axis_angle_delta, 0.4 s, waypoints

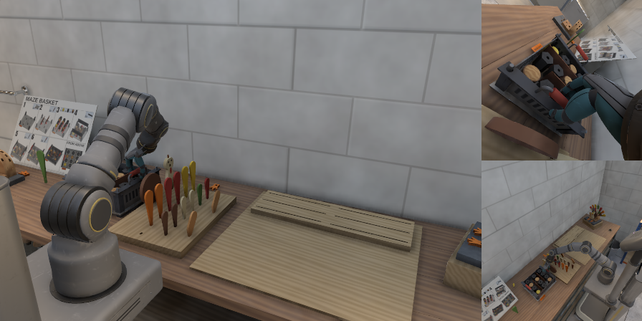R 549 263 108, 7 -4 -100, 12 99 -3, 22, tips 13 22 104, 18 57 105, 3 57 105. Base. Camera -414 -556 657, 84 38 -38, 42 -91 1

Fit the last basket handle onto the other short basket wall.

position: 0.0 0.0 3.9; thumb: 0.0 0.0 0.0; index: 0.0 0.0 0.0; middle: 0.0 0.0 0.0
base: 0.0 -0.1 0.0
